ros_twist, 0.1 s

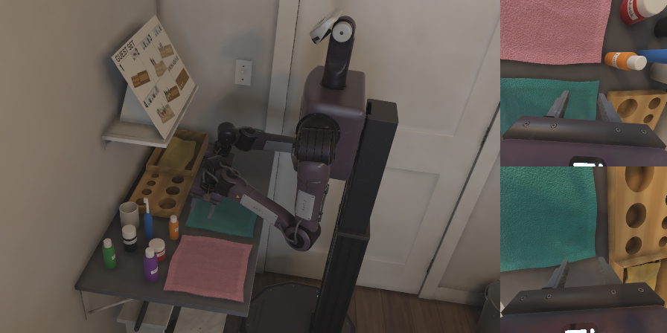R 440 -105 78, 22 0 -98, 98 3 22, 56. L 424 111 76, 21 0 -98, 98 4 21, 55. Base. Camera 78 1321 1160, 12 -81 -57, -98 -20 7

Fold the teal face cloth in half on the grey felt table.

right_twist: {linear: {x: 0.007, y: -0.013, z: -0.005}, angular: {x: 0.00, y: 0.00, z: 0.00}}
right_gripper: {position: 0.056}
left_twist: {linear: {x: 0.007, y: -0.013, z: -0.002}, angular: {x: 0.00, y: 0.00, z: 0.00}}
left_gripper: {position: 0.055}
cmd_vel: {linear: {x: 0.005, y: -0.011}, angular: {z: -0.01}}
